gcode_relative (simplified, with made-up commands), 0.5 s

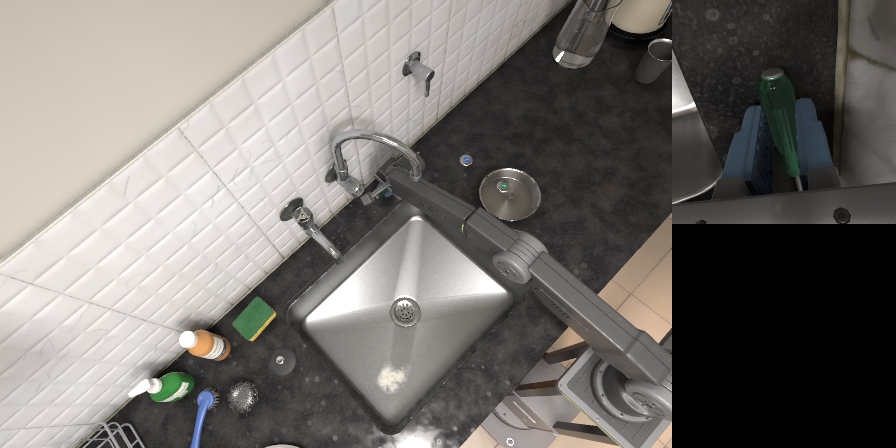R 694 -9 873, 36 8 -93, 93 8 37, 18. Camera 290 356 1914, 37 -17 -91, -67 -73 -14

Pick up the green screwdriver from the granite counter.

G91 G1 X-8.7 Y-1.8 Z-0.1 A-0.3 B3.3 C0.0 S29.4
